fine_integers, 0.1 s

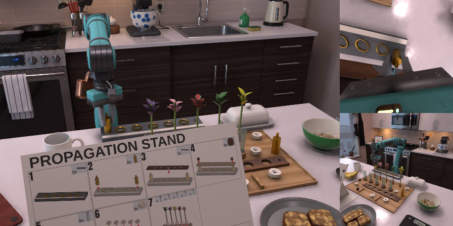R 413 22 65, 0 0 -100, 52 -85 0, 25. Camera 1488 79 582, -90 14 -42, 15 99 -1
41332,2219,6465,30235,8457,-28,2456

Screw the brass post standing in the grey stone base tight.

41379,2186,6389,30354,8055,-20,1651
